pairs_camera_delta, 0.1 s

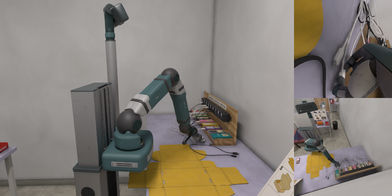R 388 295 1382, 79 59 13, -2 -19 98, 4, tips 18 33 106, 18 60 107, 6 44 67. Base. Camera 580, -3 -98 -20

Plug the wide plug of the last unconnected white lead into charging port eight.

position x=+1 y=-29 z=-3 rotation rx=+0.2 ry=-0.1 rz=-0.1 grip=-4 thumb thumb_x=+2 thumb_y=+19 thumb_z=-11 index index_x=+4 index_y=-18 index_z=-11 middle middle_x=+0 middle_y=+0 middle_z=-2 | base forward=+0 left=+0 turn_left=+0.0
